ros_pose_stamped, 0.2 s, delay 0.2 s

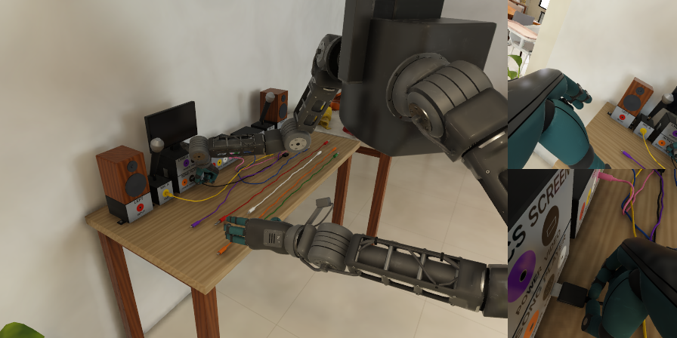R 474 -492 27, 37 -8 -92, -74 -63 -24, 0, tips 16 35 107, 20 50 108, 6 44 66, -10 41 59. L 348 100 247, 9 -89 -44, -99 -2 -15, 96, tips 15 12 123, 21 -106 124, 4 -106 125, -13 -107 122. Base. Camera 447 744 726, -14 -88 -46, -99 16 -1
right_pose: {position: {x: 0.4740, y: -0.4921, z: 0.0269}, orientation: {x: -0.883, y: 0.427, z: -0.190, w: 0.047}}
right_gripper: {position: 0.0000}
right_thumb: {thumb_x: 0.0163, thumb_y: 0.0351, thumb_z: 0.1068}
right_index: {index_x: 0.0197, index_y: 0.0504, index_z: 0.1081}
right_middle: {middle_x: 0.0065, middle_y: 0.0444, middle_z: 0.0665}
right_ring: {ring_x: -0.0102, ring_y: 0.0414, ring_z: 0.0588}
left_pose: {position: {x: 0.3481, y: 0.0997, z: 0.2468}, orientation: {x: 0.577, y: -0.623, z: 0.420, w: 0.320}}
left_gripper: {position: 0.0960}
left_thumb: {thumb_x: 0.0151, thumb_y: 0.0120, thumb_z: 0.1231}
left_index: {index_x: 0.0211, index_y: -0.1057, index_z: 0.1242}
left_middle: {middle_x: 0.0040, middle_y: -0.1062, middle_z: 0.1253}
left_ring: {ring_x: -0.0125, ring_y: -0.1069, ring_z: 0.1215}
base: {forward: 0.0000, left: 0.0000, turn_left: 0.000}

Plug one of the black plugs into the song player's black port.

right_pose: {position: {x: 0.4746, y: -0.4939, z: 0.0251}, orientation: {x: -0.881, y: 0.431, z: -0.187, w: 0.059}}
right_thumb: {thumb_x: 0.0174, thumb_y: 0.0391, thumb_z: 0.1055}
right_index: {index_x: 0.0195, index_y: 0.0472, index_z: 0.1058}
right_middle: {middle_x: 0.0064, middle_y: 0.0444, middle_z: 0.0666}
right_ring: {ring_x: -0.0102, ring_y: 0.0413, ring_z: 0.0589}
left_pose: {position: {x: 0.3480, y: 0.0999, z: 0.2468}, orientation: {x: 0.577, y: -0.623, z: 0.420, w: 0.320}}
base: {forward: 0.0001, left: -0.0001, turn_left: 0.001}
